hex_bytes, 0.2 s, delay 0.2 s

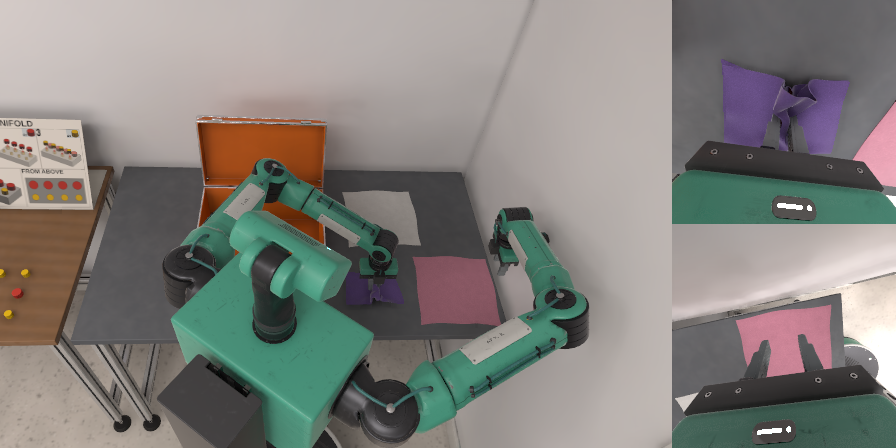R 578 1173 846, 14 99 1, 2 1 -100, 41. L 220 1312 843, 0 100 -1, 100 0 4, 12. Base. Camera 1329, 6 77 64, 100 -8 0

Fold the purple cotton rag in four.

800800800800800800A037F97DE7E7800800800C6A800800800
